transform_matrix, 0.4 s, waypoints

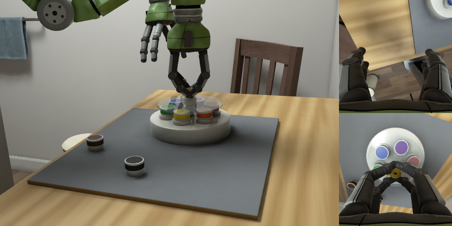R 541 78 105, 0 0 -100, 97 25 0, 0, tips 19 -3 144, 18 4 144, -18 3 145, -18 -2 144. L 396 319 142, 11 -12 -99, -28 -96 9, 126, tips 18 74 147, 18 -74 147, -18 -74 147, -18 74 147. Base. Camera 771 -701 311, -32 90 -30, 94 33 -3
right matrix: -0.247 0.969 -0.001 0.541 0.969 0.247 -0.003 0.078 -0.003 -0.002 -1.000 0.105; gripper: 0.000; thumb: 0.019 -0.003 0.144; index: 0.018 0.004 0.144; middle: -0.018 0.003 0.145; ring: -0.018 -0.002 0.144
left matrix: 0.955 -0.277 0.106 0.396 -0.264 -0.957 -0.122 0.319 0.135 0.089 -0.987 0.142; gripper: 0.126; thumb: 0.018 0.074 0.147; index: 0.018 -0.074 0.147; middle: -0.018 -0.074 0.147; ring: -0.018 0.074 0.147
base: 0.000 0.000 0.000

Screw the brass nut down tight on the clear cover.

right matrix: 0.577 0.817 0.003 0.541 0.817 -0.577 -0.003 0.078 -0.001 0.005 -1.000 0.106; thumb: 0.018 0.006 0.139; index: 0.018 -0.011 0.137; middle: -0.018 -0.012 0.136; ring: -0.018 0.012 0.136
left matrix: 0.955 -0.277 0.106 0.396 -0.264 -0.957 -0.120 0.319 0.135 0.087 -0.987 0.142
